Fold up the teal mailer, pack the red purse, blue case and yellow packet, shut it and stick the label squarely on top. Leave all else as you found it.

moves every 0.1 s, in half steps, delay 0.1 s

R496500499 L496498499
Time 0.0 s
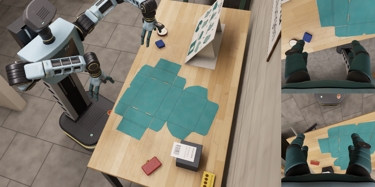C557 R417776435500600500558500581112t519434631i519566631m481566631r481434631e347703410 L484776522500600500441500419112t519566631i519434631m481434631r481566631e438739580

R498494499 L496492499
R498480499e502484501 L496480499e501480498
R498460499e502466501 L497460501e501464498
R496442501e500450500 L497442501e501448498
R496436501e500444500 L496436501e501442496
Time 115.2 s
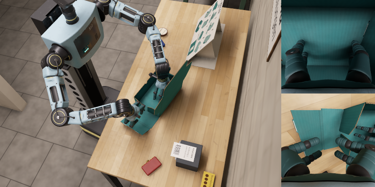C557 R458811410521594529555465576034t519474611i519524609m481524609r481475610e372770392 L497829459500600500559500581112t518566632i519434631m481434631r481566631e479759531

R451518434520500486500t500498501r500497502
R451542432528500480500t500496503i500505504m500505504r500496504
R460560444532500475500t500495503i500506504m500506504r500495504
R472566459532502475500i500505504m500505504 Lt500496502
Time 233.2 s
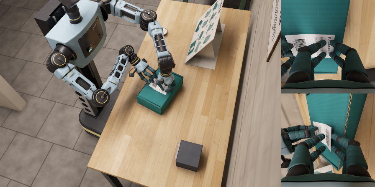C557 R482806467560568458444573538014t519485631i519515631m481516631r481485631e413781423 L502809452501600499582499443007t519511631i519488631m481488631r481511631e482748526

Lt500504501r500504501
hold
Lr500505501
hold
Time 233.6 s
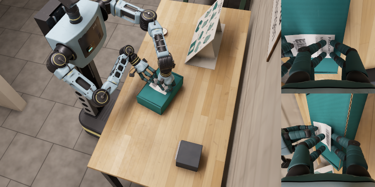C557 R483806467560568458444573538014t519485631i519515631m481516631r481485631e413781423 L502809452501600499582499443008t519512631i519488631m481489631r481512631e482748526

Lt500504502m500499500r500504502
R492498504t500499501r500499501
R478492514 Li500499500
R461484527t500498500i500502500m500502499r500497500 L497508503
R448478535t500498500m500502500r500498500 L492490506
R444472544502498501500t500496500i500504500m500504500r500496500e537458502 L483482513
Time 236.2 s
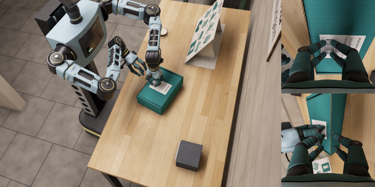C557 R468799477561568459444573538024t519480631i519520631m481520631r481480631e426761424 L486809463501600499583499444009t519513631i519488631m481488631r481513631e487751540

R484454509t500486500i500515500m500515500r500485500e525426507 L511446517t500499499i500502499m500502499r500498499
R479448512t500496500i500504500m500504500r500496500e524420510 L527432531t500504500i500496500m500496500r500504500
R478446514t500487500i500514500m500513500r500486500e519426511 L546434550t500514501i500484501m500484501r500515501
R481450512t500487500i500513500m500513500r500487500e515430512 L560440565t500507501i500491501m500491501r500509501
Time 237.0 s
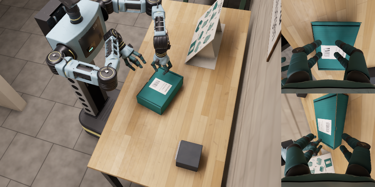C557 R464787479561568459444573538069t519457632i519542631m481542632r481458632e431743426 L501791479500600500582500443040t519528631i519472631m481473631r481528631e490742555

L549462553
L526478530m500490500
hold
L499498502
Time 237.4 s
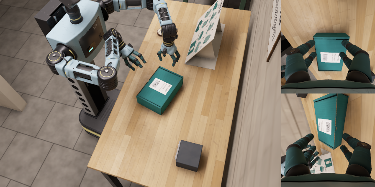C557 R464787480560568459444573538070t519457632i519542631m481543632r481458632e431743426 L508787486500600500582500443068t519542632i519459631m481458631r481542631e490740560

hold
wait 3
R496498501
hold
hold
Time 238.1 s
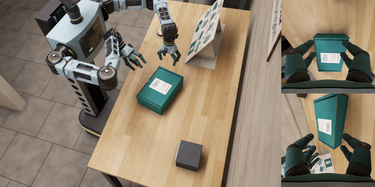C557 R464787479560568459444573538070t519457632i519543631m481543632r481458632e431743427 L508787486500600500582500443069t519542632i519458631m481457631r481543631e490740560

hold
hold
hold
hold
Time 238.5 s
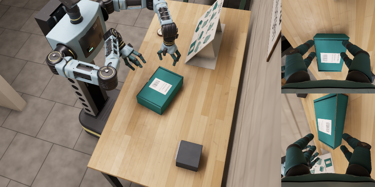C557 R464787480560568459444573538070t519457632i519543631m481543632r481458632e431743427 L508787486500600500582500443069t519542632i519458631m481457631r481543631e490740560

hold
hold
hold
hold
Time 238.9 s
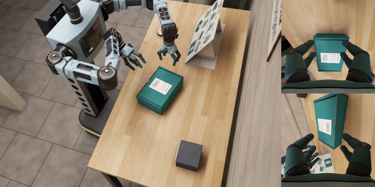C557 R464787480560568459444573538070t519457632i519543631m481543632r481458632e431743427 L508787486500600500582500443069t519542632i519458631m481457631r481543631e490740560

done
